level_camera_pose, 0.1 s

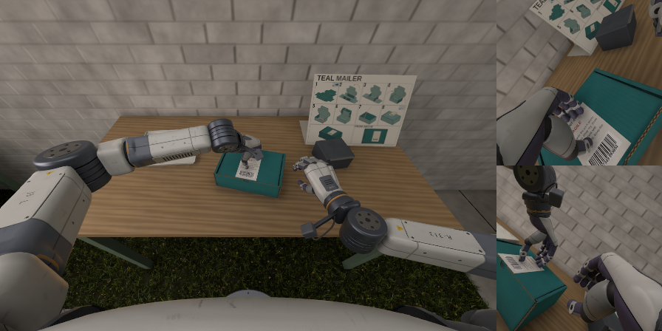R 157 437 328, -19 74 64, -21 -67 71, 30, tips 15 25 124, 21 69 126, 4 69 126, -12 70 122, -28 72 110. L 11 494 438, 3 100 4, -58 4 -81, 42, tips 15 -19 124, 21 -76 126, 4 -76 125, -13 -76 121, -27 -79 109. Base. Head 0 50. Camera 1365, 0 76 64, 100 0 0
R539609332481574564479433571030t500500500i500500500m500500500r500500500l500500500 L503623360503600504442504419042t500500500i500500500m500500500r500500500l500500500 B500500500 E500500

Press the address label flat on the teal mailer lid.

Rm500501499r499500500 L502621358503600504442505419043t500501500
